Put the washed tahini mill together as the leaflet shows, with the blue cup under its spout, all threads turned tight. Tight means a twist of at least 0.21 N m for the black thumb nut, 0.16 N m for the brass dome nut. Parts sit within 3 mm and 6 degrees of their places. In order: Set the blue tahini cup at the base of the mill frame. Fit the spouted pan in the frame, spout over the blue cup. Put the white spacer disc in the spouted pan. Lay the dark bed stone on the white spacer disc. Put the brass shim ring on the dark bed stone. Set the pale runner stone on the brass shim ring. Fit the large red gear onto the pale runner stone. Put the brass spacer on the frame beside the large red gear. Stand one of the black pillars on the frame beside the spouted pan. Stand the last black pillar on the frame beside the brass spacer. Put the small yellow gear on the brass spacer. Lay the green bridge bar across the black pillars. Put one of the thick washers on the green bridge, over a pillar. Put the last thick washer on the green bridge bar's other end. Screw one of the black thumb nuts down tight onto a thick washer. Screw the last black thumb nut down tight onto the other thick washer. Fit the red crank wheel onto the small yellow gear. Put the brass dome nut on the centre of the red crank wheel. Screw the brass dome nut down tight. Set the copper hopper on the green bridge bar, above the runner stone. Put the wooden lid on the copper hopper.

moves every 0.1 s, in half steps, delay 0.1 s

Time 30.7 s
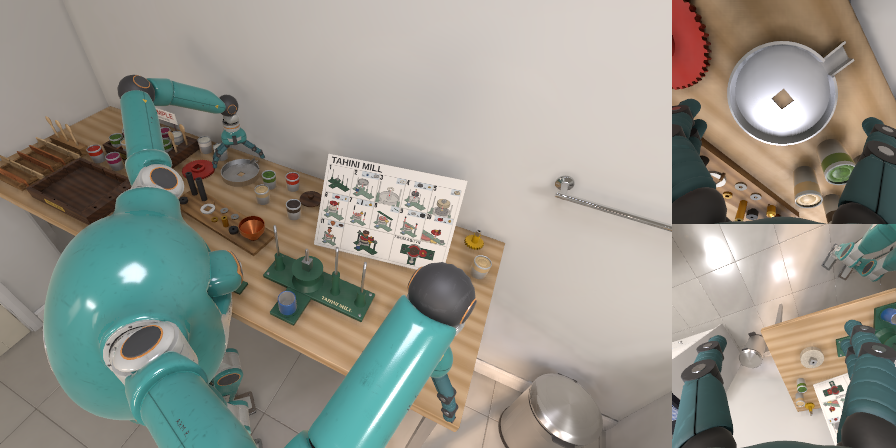C545 R529645309500600499425500566126t500425646i512574647m488574647e481621262 L408716544500600500595500531126t500592634i512409635m488409635e360623497

L500524500
L500538500
L500548500501498502500
L500546500
L500536500
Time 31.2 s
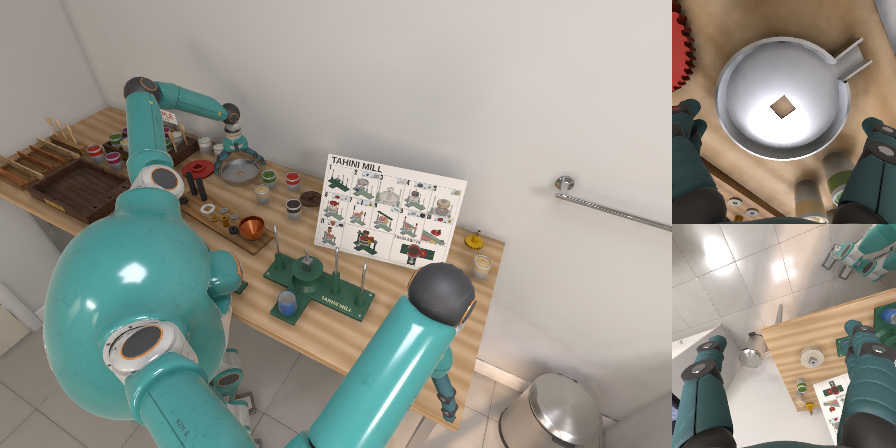C545 R529645309500600499425500566126t500425646i512574647m488574647e481621262 L408725544499600500595500532126t500592634i512409635m488409635e363626499

L498524501
L498512501
L500504500
hold
hold
hold
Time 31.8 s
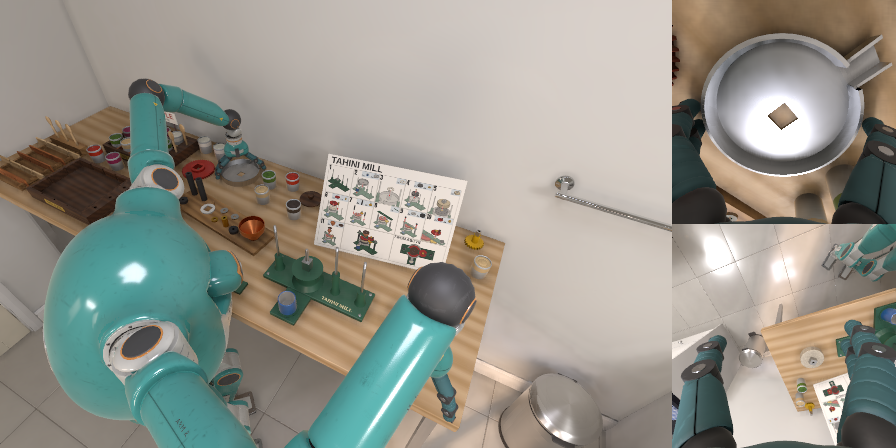C545 R529645309500600499425500566126t500425646i512574647m488574647e481621262 L408729544499600500595500532126t500592634i512409635m488409635e365627500

Lt500496503i500505503m500504503
hold
Lt500496503i500504503m500504503
Lt500496503i500503503m500504503
Lt500496503m500504503
Lt500496503i500504503m500504503
Lt500496503i500505504m500499500
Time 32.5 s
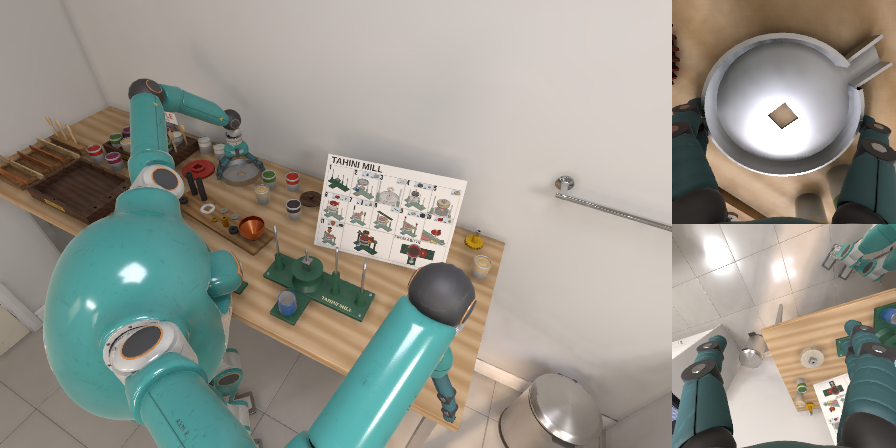C545 R529645309500600499425500566126t500425646i512574647m488574647e481621262 L408729544499600500595500532126t500586639i512414639m488414639e365627500

Lt500496503i500506504
Lt500497501i500504501m500504502
Lt500489505i500510504m500511505
Lt500481507i500517506m500518507
Lt500479508i500517507m500517507
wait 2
Lt500491504i500508503m500507503
Lt500501500i500501500m500501500
Lt500502499i500499499m500499499
Lt500502498i500497498m500497498
Lt500503498i500496498m500496498
Lt500505496i500494496m500495496
Lt500506496i500494496m500495497
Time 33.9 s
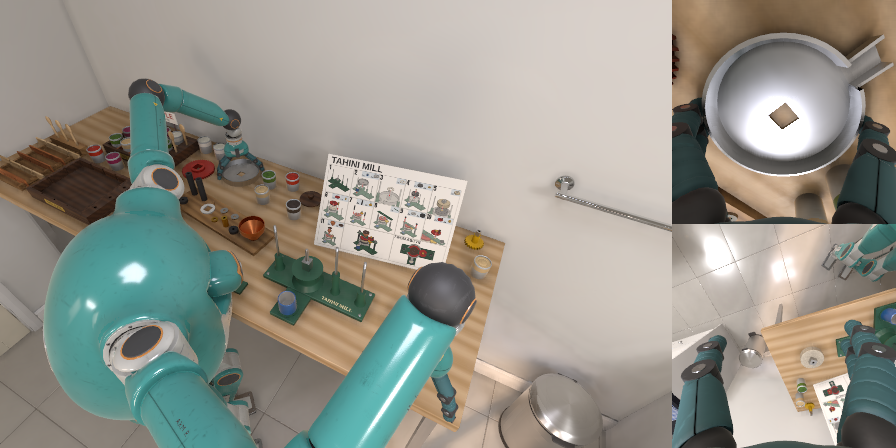C545 R529645309500600499425500566126t500425646i512574647m488574647e481621262 L408729544500600500595500532126t500586638i512415639m488414639e365627500

Lm500496497
Lt500503498
Lt500502499
hold
Lm500499500
Li500499500
hold
L500496500
L500490500
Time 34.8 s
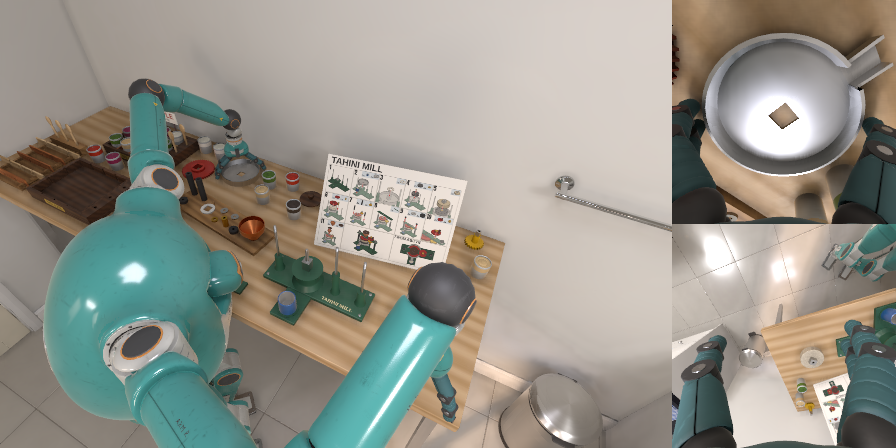C545 R529645309500600499425500566126t500425646i512574647m488574647e481621262 L408729544499600500595500532126t500593634i512408635m488408635e365627500

L500478500
L500466500
L500458500e480492489
L500456500
L499462498
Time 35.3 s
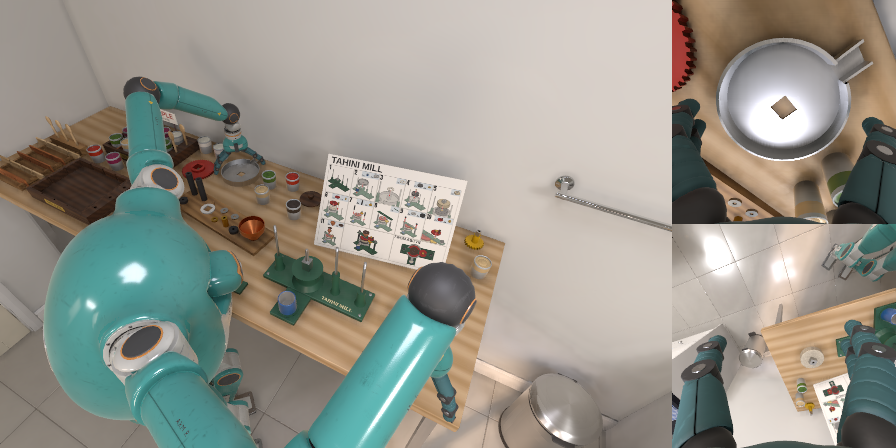C545 R529645309500600499425500566126t500425646i512574647m488574647e481621262 L408722544499600501595500532126t500593634i512408635m488408635e362625499

L499472498
L500484500
hold
hold
hold
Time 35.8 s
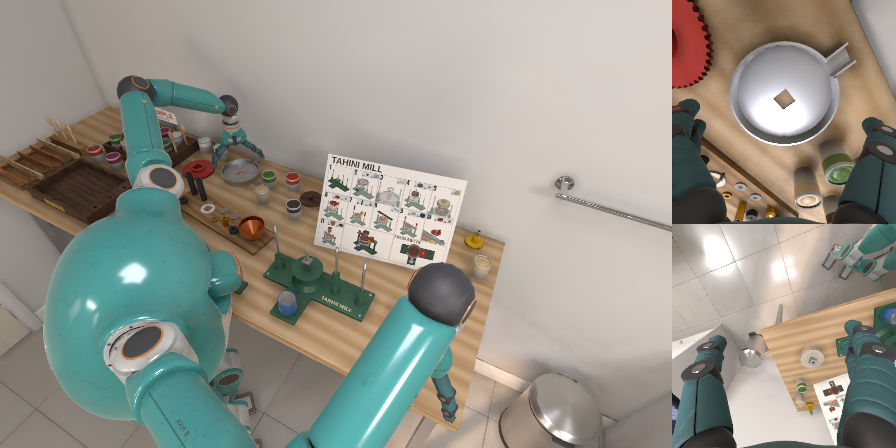C545 R529645309500600499425500566126t500425646i512574647m488574647e481621262 L408716544499600500595500532126t500593634i512408635m488408635e360624497

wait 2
L502508499
L503518501
L501530502
L501538502499502498500
L500542500
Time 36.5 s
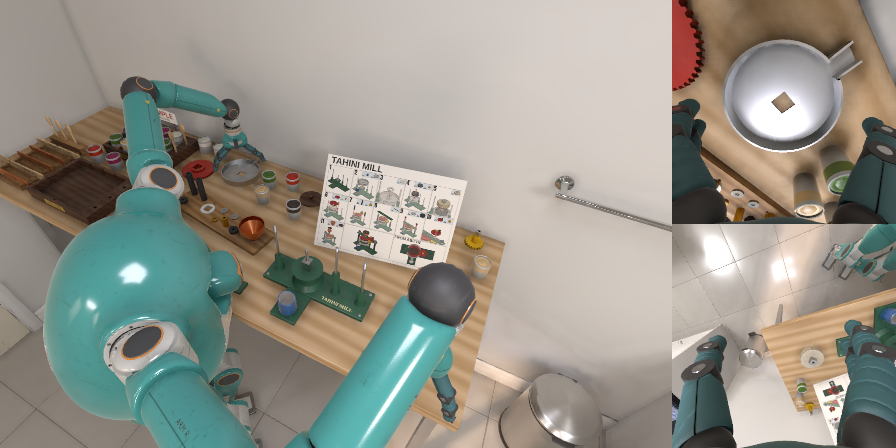C545 R529645309500600499425500566126t500425646i512574647m488574647e481621262 L408720544500600500595500532126t500593634i512408635m488408635e361625498

L500538500
L500530500
L500522500
L500514500
L501508502
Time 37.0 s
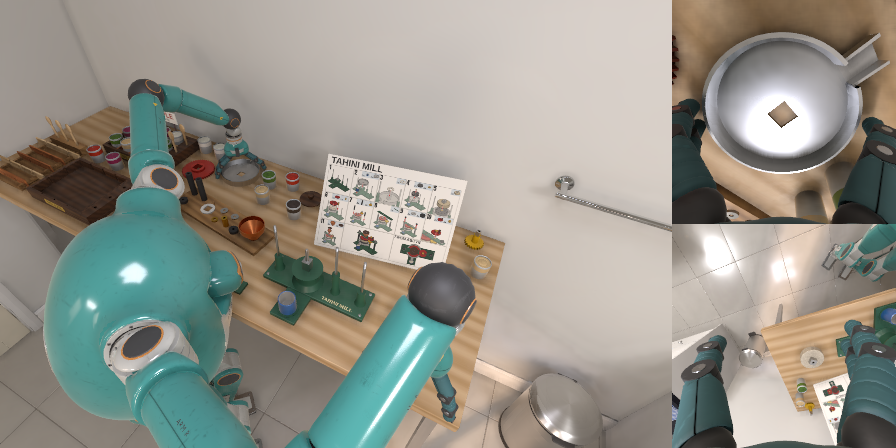C545 R529645309500600499425500566126t500425646i512574647m488574647e481621262 L408729544500600500595500531126t500593634i512408635m488408635e365628500

hold
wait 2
Lt500495504i500503502m500506505
hold
Lt500494504i500506504m500507505
Lt500494504i500506504m500503502
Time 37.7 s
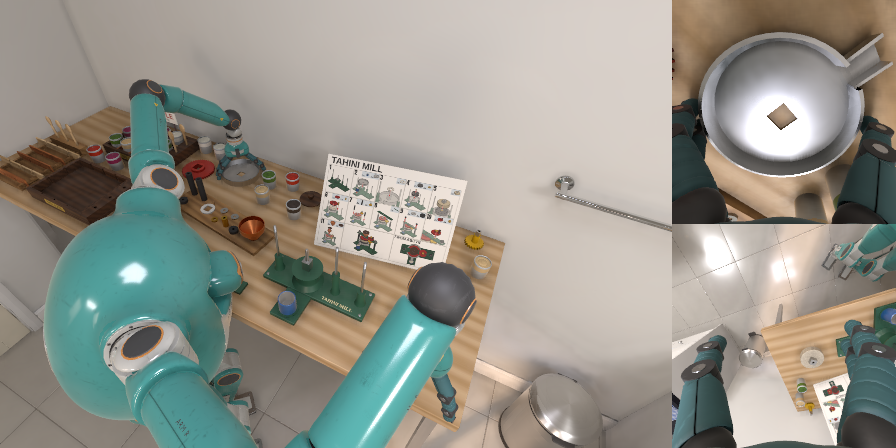C545 R529645309500600499425500566126t500425646i512574647m488574647e481621262 L408729544500600500595500531126t500589637i512410637m488412638e365628501

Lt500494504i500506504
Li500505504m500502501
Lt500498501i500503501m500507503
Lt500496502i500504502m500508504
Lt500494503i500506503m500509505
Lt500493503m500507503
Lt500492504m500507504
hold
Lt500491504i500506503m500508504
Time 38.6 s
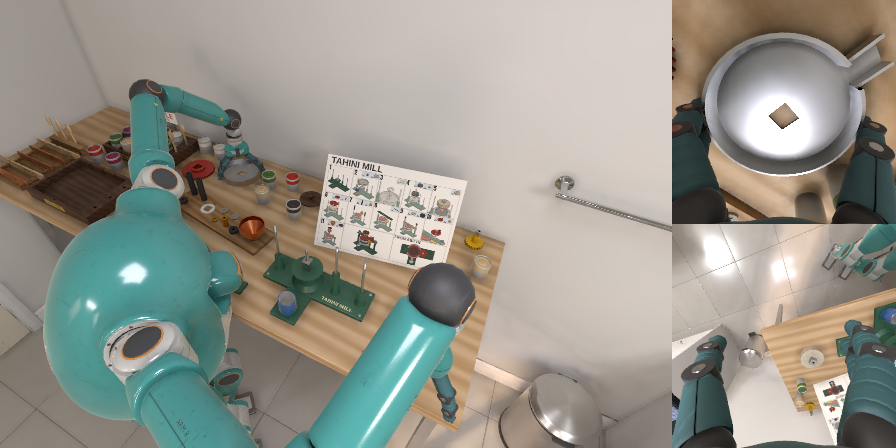C545 R529645309500600499425500566126t500425646i512574647m488574647e481621262 L408729544500600500595500531126t500583640i512416641m488416641e365628501

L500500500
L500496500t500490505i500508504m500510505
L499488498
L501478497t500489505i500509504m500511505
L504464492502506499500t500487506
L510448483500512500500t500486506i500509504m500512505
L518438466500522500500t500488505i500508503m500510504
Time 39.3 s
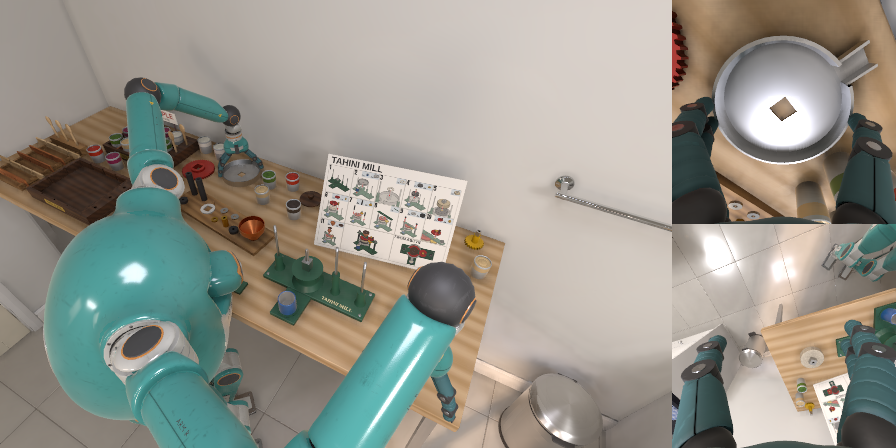C545 R529645309500600499425500566126t500425646i512574647m488574647e481621262 L409723543500600500596500528126t500578643i512420643m488420643e363626499

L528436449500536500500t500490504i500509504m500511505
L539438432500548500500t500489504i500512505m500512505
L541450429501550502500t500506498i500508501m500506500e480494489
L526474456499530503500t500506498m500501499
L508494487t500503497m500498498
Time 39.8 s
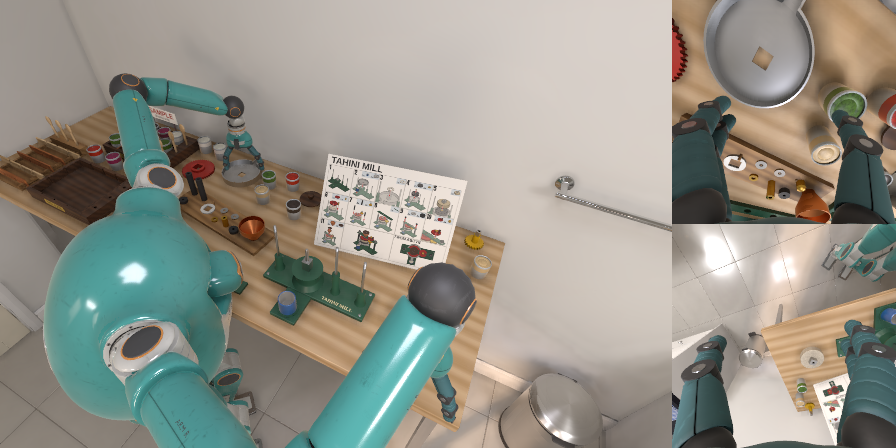C545 R529645309500600499425500566126t500425646i512574647m488574647e481621262 L418708527500600501600500492115t500568648i512435648m488436648e356622495

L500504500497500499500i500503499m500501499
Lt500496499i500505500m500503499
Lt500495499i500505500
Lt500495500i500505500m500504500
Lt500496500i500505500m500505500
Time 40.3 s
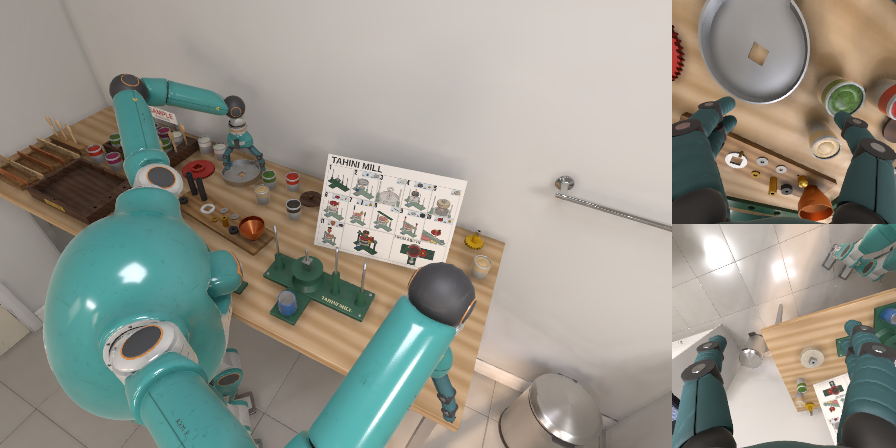C545 R529645309500600499425500566126t500425646i512574647m488574647e481621262 L418708527500600500600500491110t500565645i512440647m488438647e356622495

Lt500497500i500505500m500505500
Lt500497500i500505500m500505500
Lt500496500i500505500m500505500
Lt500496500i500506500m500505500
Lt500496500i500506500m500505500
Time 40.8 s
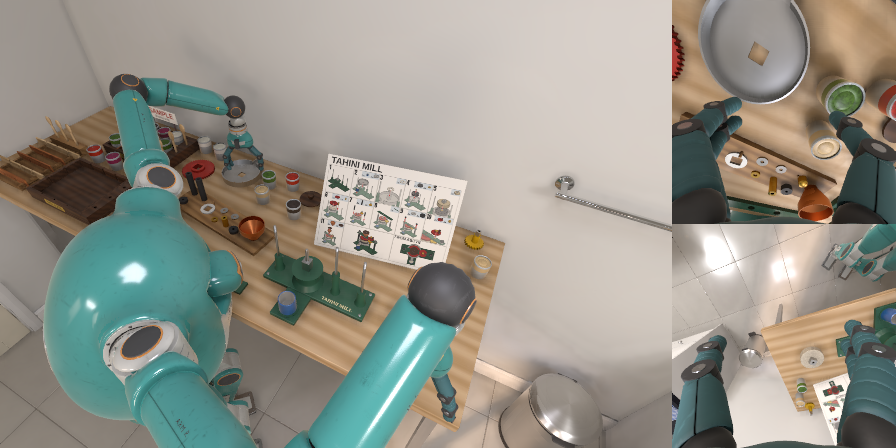C545 R529645309500600499425500566126t500425646i512574647m488574647e481621262 L418708527500600500600500491097t500560646i512447646m488445647e356622495

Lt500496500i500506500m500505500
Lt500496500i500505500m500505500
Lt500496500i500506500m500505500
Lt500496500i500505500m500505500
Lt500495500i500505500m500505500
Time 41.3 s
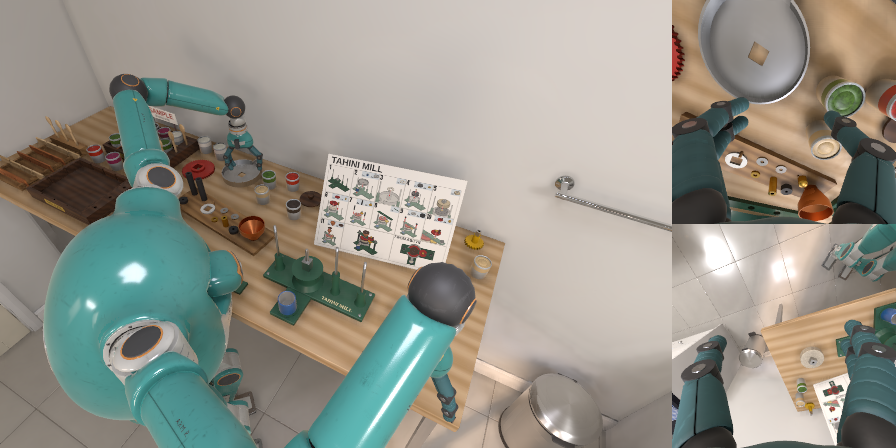C545 R529645309500600499425500566126t500425646i512574647m488574647e481621262 L418708527500600500600500491084t500554645i512455646m488452647e356622495

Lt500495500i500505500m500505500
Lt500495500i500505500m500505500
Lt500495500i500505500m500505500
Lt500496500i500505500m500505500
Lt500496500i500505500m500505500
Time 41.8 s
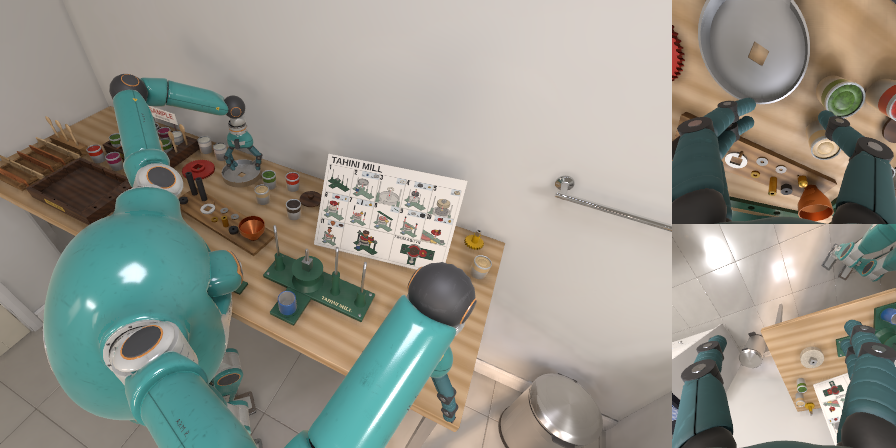C545 R529645309500600499425500566126t500425646i512574647m488574647e481621262 L418708527500600500600500491070t500547645i512462646m488459647e356622495

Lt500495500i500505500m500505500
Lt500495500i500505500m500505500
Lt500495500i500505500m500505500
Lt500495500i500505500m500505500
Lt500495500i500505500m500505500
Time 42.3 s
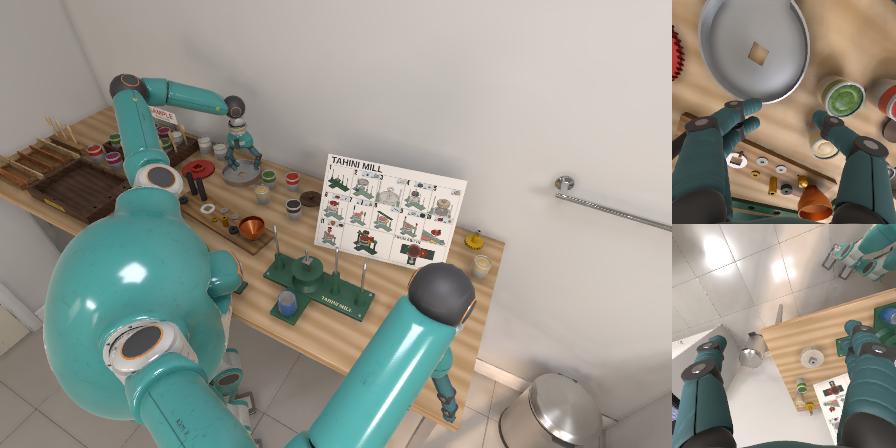C545 R529645309500600499425500566126t500425646i512574647m488574647e481621262 L418708527500600500600500491056t500540645i512469646m488465647e356622495

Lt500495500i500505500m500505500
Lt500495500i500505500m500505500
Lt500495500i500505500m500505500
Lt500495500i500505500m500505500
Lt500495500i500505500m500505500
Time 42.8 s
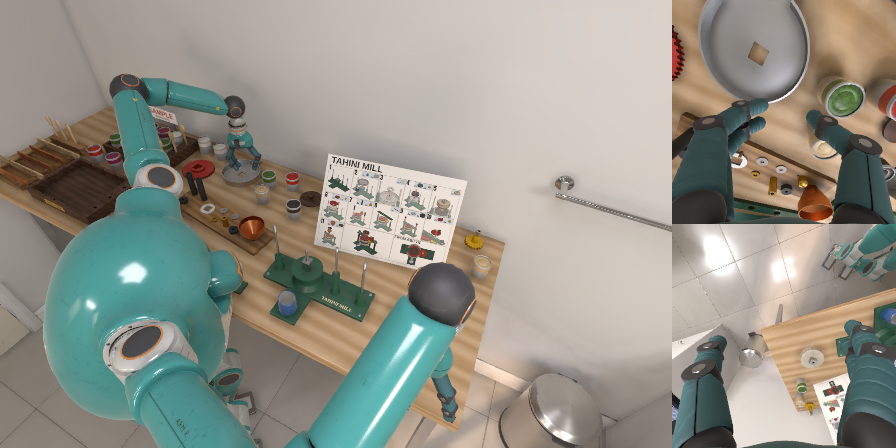C545 R529645309500600499425500566126t500425646i512574647m488574647e481621262 L418708527500600500600500491042t500533645i512476646m488472647e356622495

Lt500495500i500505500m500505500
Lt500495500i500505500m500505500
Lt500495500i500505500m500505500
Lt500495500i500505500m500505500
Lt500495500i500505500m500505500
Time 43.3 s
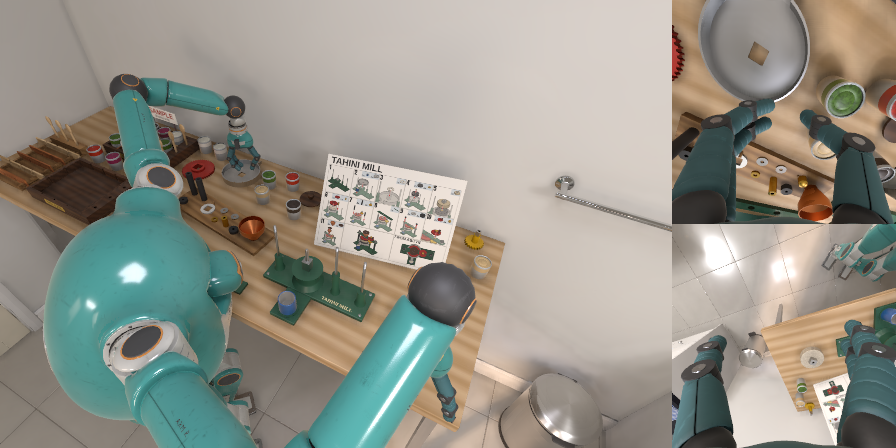C545 R529645309500600499425500566126t500425646i512574647m488574647e481621262 L418708527500600500600500491028t500526645i512483646m488479647e356622495

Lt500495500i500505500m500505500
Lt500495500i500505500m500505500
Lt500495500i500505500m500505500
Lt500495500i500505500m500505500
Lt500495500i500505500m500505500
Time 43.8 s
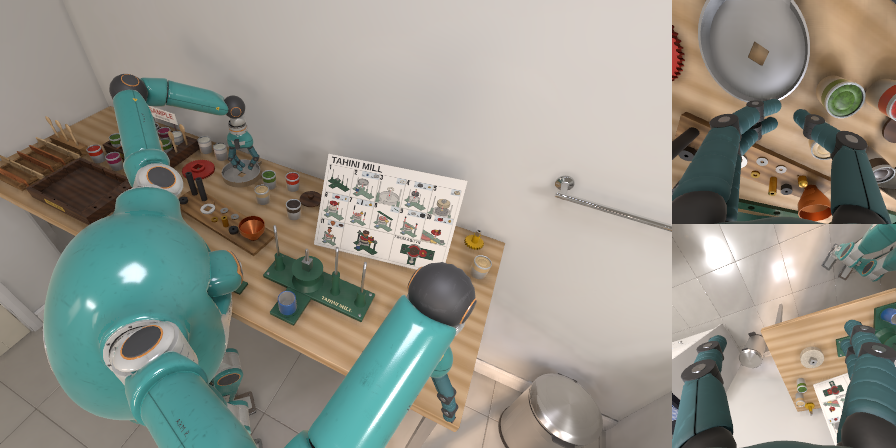C545 R529645309500600499425500566126t500425646i512574647m488574647e481621262 L418708527500600500600500491014t500519645i512490647m488486647e356622495

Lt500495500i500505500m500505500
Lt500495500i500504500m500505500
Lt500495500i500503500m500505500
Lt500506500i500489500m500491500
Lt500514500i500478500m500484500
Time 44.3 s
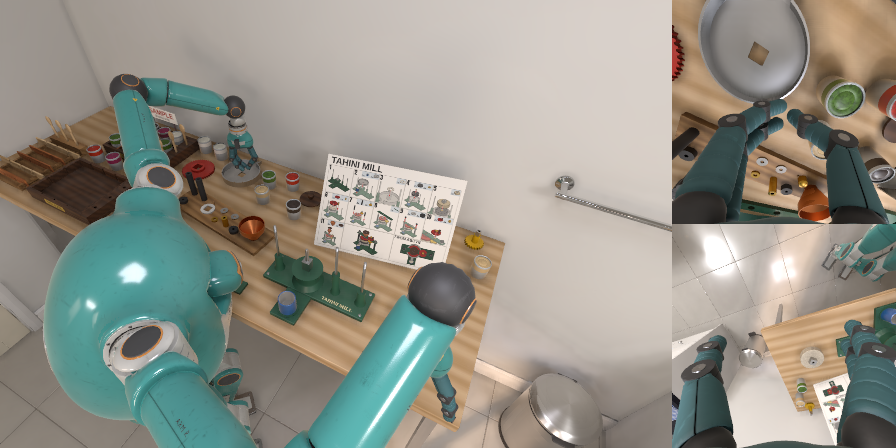C545 R529645309500600499425500566126t500425646i512574647m488574647e481621262 L418708527500600500600500491000t500511646i512495647m488493647e356622495

Lt500520500i500471500m500478500
Lt500523500i500469500m500475500
Lt500527500i500476501m500470500
Lt500527500i500471499m500473501
Lt500532499i500472499m500469499
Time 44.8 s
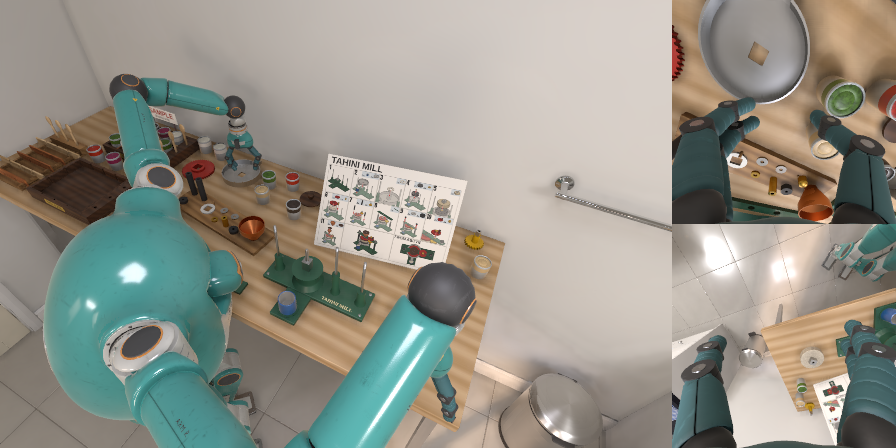C545 R529645309500600499425500566126t500425646i512574647m488574647e481621262 L418708527500600500600500491067t500543646i512458648m488459647e356622495

Lt500529498i500469497m500468497
Lt500528493i500470492m500468491
Lt500526488i500472487m500476490
Lt500526484i500472484m500474486
Lt500520486i500480487m500479487
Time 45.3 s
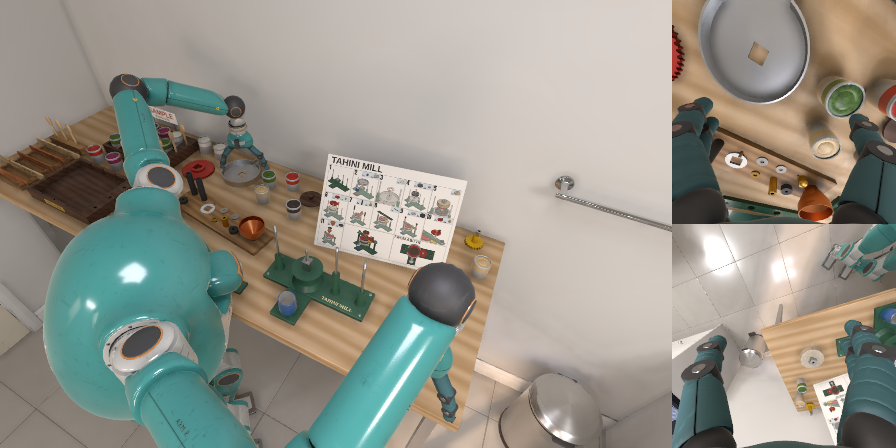C545 R529645309500600499425500566126t500425646i512574647m488574647e481621262 L418708527500600500600500491126t500585638i512414639m488416640e356622495

hold
Lt500506494
Lt500497501i500504502m500503501
L496502505t500496503i500506503m500505503
L492504513t500495504i500506503m500506503
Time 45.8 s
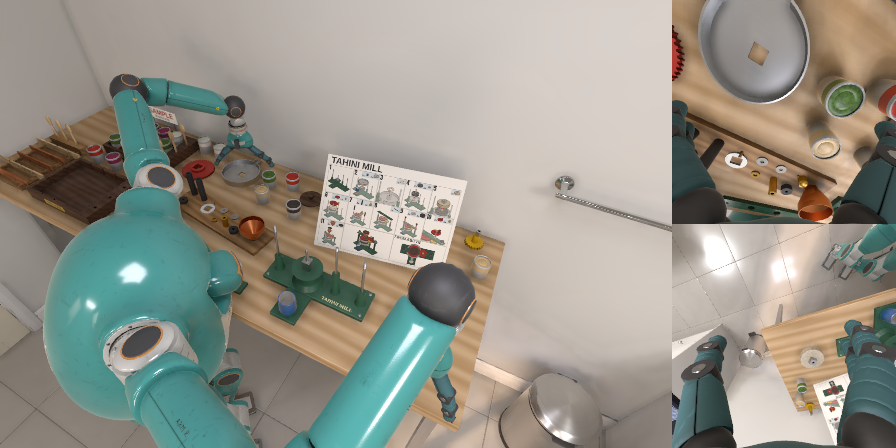C545 R529645309500600499425500566126t500425646i512574647m488574647e481621262 L418708527500600500600500491126t500600627i512402631m488401631e356622495

L489506520t500496504i500505503m500506503
L487508523t500496504
L483512528500498500500t500501500m500501501
L481516532t500497502i500504502m500503502
L482518534i500501500m500501500
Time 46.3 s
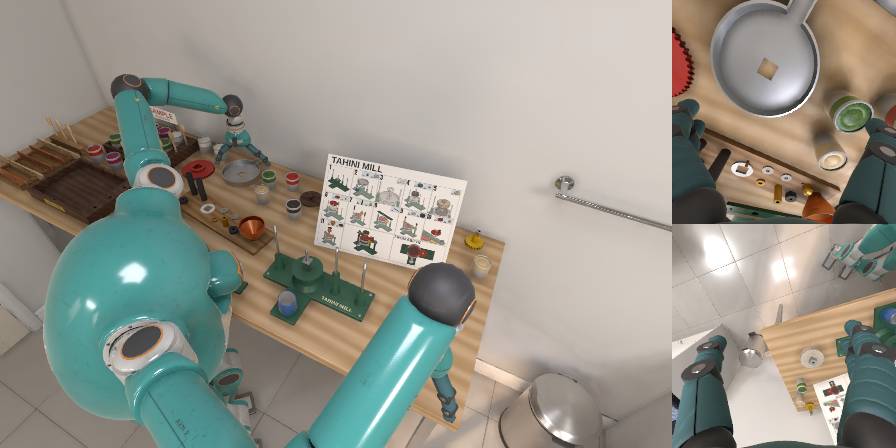C545 R529645309500600499425500566126t500425646i512574647m488574647e481621262 L414710533500600500600500492126t500595632i512408635m488408634e357622495

L482518534
L483516528502498499500t500499501
L485514525m500499500
L489512520i500499500
L492510513
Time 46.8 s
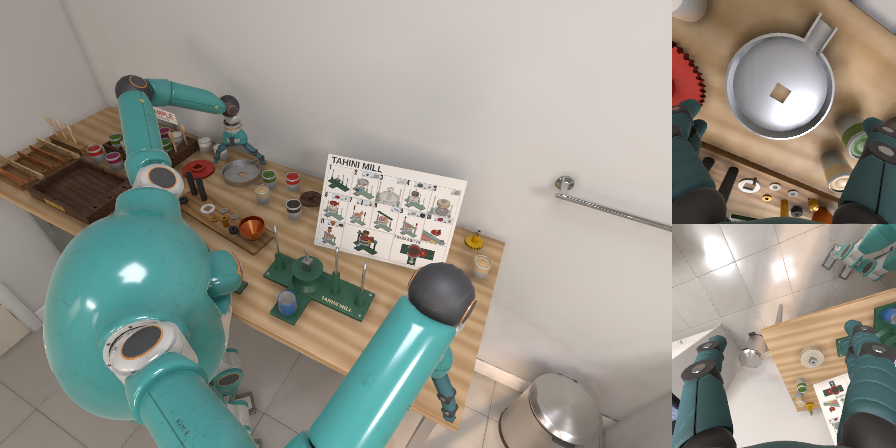C545 R529645309500600499425500566126t500425646i512574647m488574647e481621262 L410715541500600500600500493126t500593634i512409635m488409635e359623497

L497506507
hold
L500500500
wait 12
L500510500
L500522500
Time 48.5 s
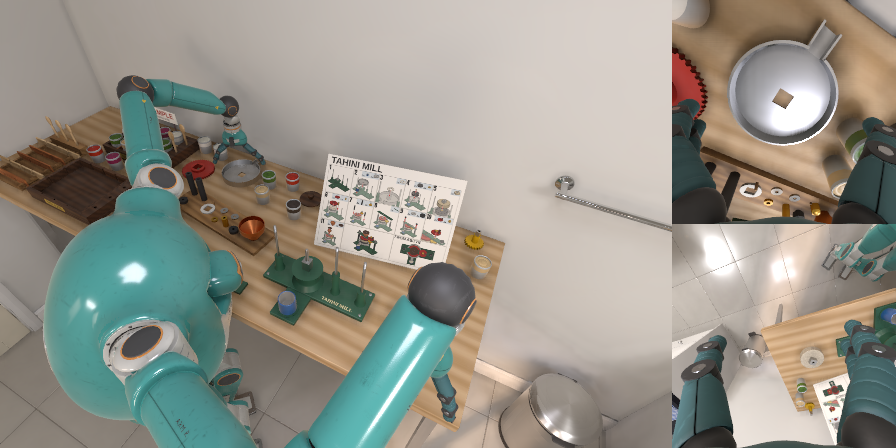C545 R529645309500600499425500566126t500425646i512574647m488574647e481621262 L409716543500600500600500493126t500593634i512408635m488408635e359624497

L501536502498498501500
L499544503
L500542500
L499536498
L500524500
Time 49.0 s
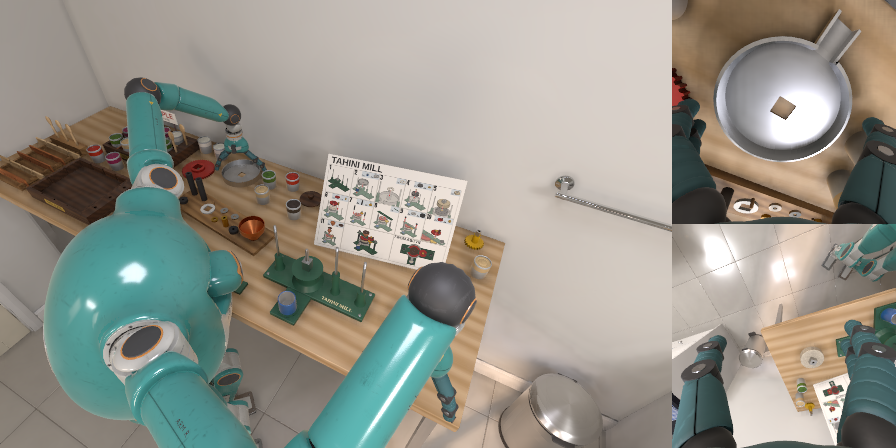C545 R529645309500600499425500566126t500425646i512574647m488574647e481621262 L409725543500600500600500494126t500593634i512408635m488408635e363626500

L500512500
L500504500
hold
hold
Lt500496503i500505503m500505503
Lt500495504i500506504m500505504
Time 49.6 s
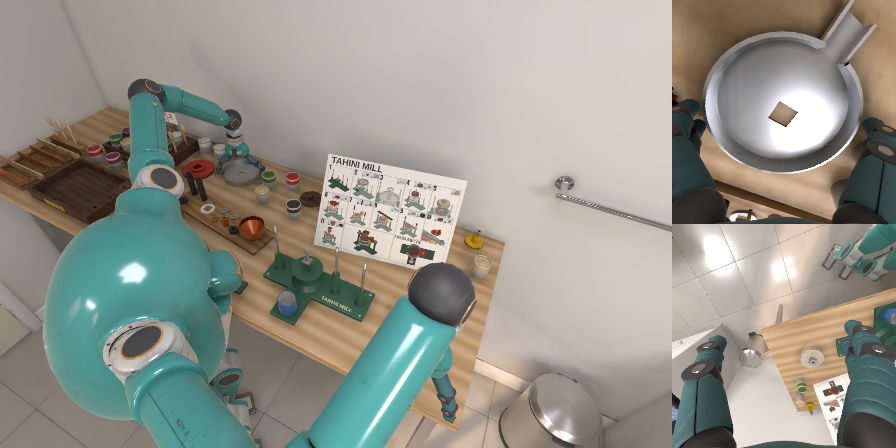C545 R529645309500600499425500566126t500425646i512574647m488574647e481621262 L409729543500600500600500494126t500593634i512408635m488408635e364627500

Lt500495504m500505504
Lt500495503i500504503m500504503
Lt500495504i500504503m500505504
Lt500495504i500504503m500505504
Lt500496503i500504503m500501500
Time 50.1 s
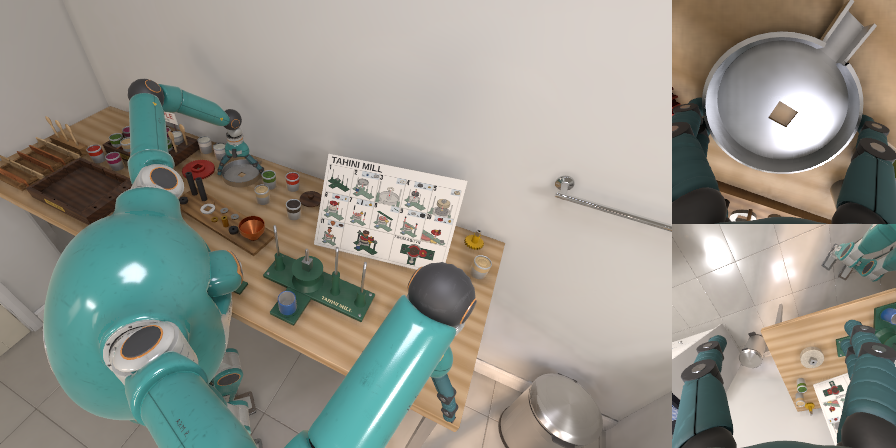C545 R529645309500600499425500566126t500425646i512574647m488574647e481621262 L409729543500600500600500494126t500585639i512415640m488415640e364627500

Lt500495502i500503501m500505502
Lt500485506i500510504m500513505
Lt500475509i500518507m500521508
Lt500473509i500521508m500523509
hold
Lm500522508
hold
hold
hold
L500504500
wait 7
L500502500
L500498500
L500494500
R500500500 L500490500
L500484500
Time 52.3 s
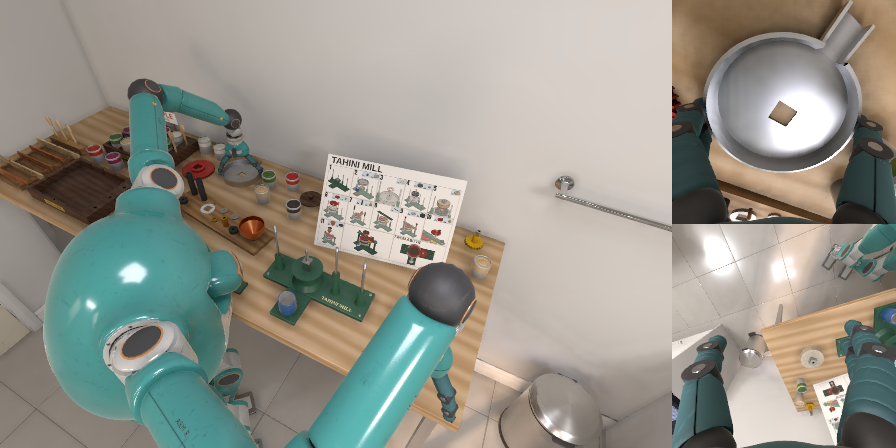C545 R529645309500600499425500566126t500425646i512574647m488574647e481621262 L409728543500600499600500494126t500581642i512418641m488418641e364627500

L500482500t500476508i500520507m500523508
L500482500
L500484500
L500490500
hold
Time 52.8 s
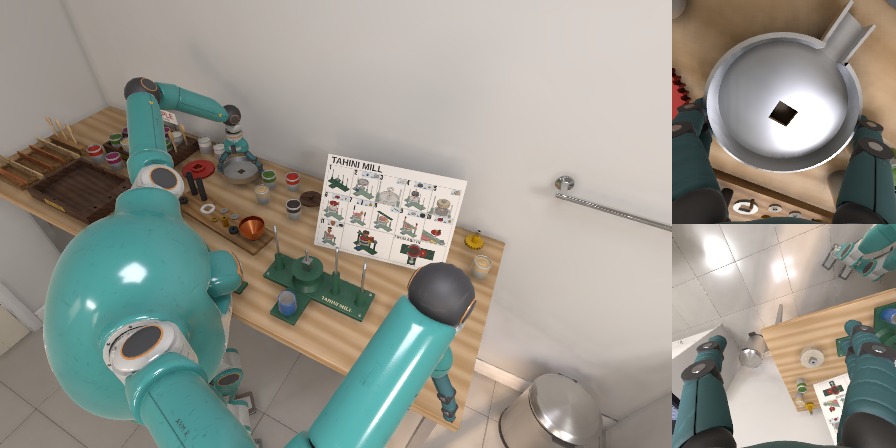C545 R529645309500600499425500566126t500425646i512574647m488574647e481621262 L409724543500600500600500494126t500581641i512418641m488418641e363626499

hold
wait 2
L500494500
L501488497500502500500
L504472492500506500500
L509458484500512500500
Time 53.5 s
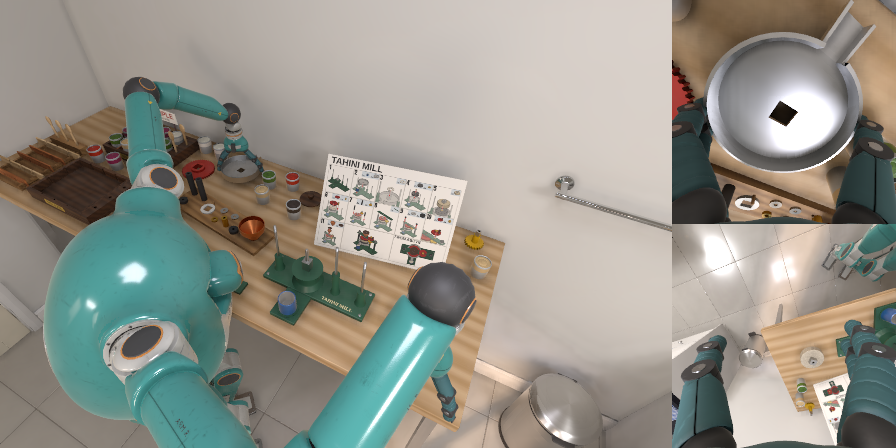C545 R529645309500600499425500566126t500425646i512574647m488574647e481621262 L409722542500600500600500493126t500581641i512419641m488418641e362626499

L516448470500520500500
L524444457500528500500e475490485
L530448445500536500500e477494487
L535456437500542500500
L540464431500548500500
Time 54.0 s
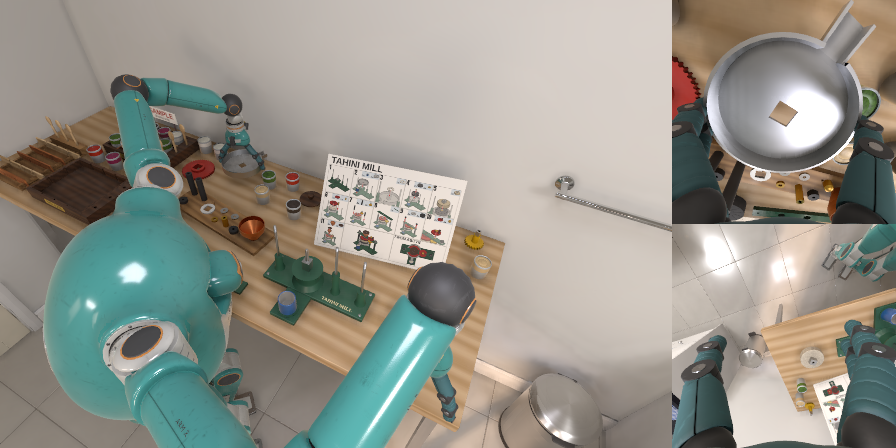C545 R529645309500600499425500566126t500425646i512574647m488574647e481621262 L415709532500600500595500467126t500581641i512419641m488418641e357623495

L542470427500550500500
L543472425500550500500
L543470425498550501500
L541470426498550501500
L541470426500550500500
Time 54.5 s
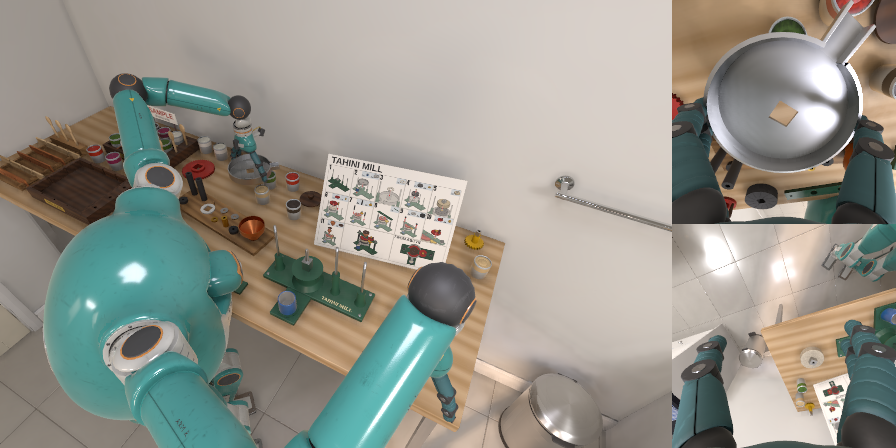C545 R529645309500600499425500566126t500425646i512574647m488574647e481621262 L427700512500600500569500428126t500581641i512419641m488418641e356622495

L544470426500550500500
L544472426498550501500
L543472425498550501500
L543470425500550500500
L542470427499550498500
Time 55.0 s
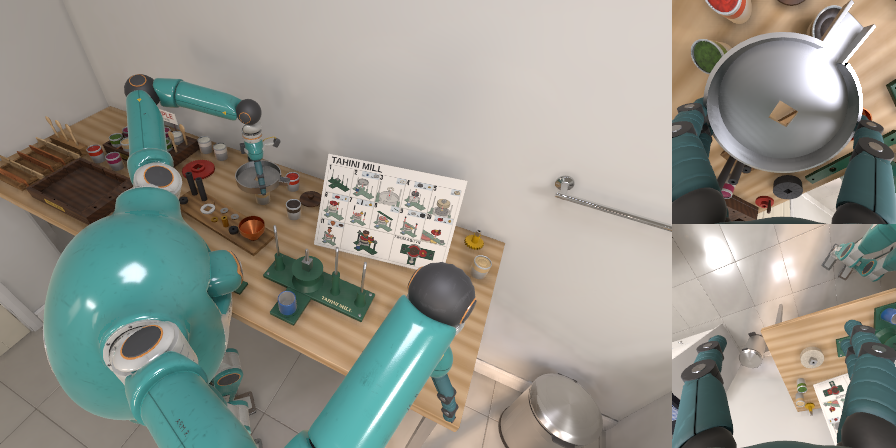C545 R529645309500600499425500566126t500425646i512574647m488574647e481621262 L439692491499600500528501404126t500581641i512419641m488418641e364624499

L542470427497550499500
L543470425498550501500
L543470425500550500500
L543470425500550500500e579504509
L543470425498550501500
